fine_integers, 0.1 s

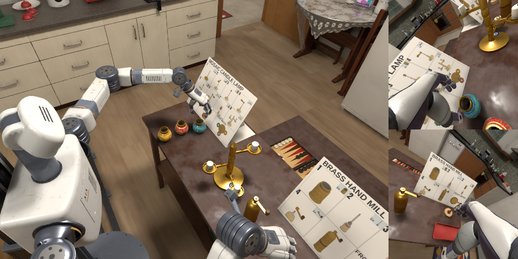R 600 -291 311, 0 0 -100, 100 0 0, 96, tips 15 -12 123, 21 106 124, 4 106 125, -13 107 122, -28 104 102. L 597 455 135, -1 0 -100, -89 46 0, 56, tips 15 -11 124, 23 -82 126, 7 -82 125, -10 -40 66, -21 -39 59. Base. Camera 360 -503 1044, 15 68 -72, 98 -21 0
59986,-29070,31106,22213,22212,-5,9600,1495,-1204,12306,2111,10565,12424,395,10633,12532,-1254,10669,12163,-2813,10436,10223,59691,45495,13550,16259,-26820,-30,5632,1504,-1097,12435,2339,-8244,12571,665,-8213,12513,-970,-4005,6605,-2112,-3901,5943,0,0,0

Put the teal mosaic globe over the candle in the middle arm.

59979,-29096,31107,22214,22215,-10,9600,1492,-1200,12307,2113,10562,12425,393,10631,12533,-1256,10666,12164,-2814,10435,10224,59594,45518,12450,16275,-26823,-31,5620,1509,-1085,12435,2336,-8262,12572,661,-8219,12509,-976,-4005,6618,-2087,-3919,5860,1,-8,0
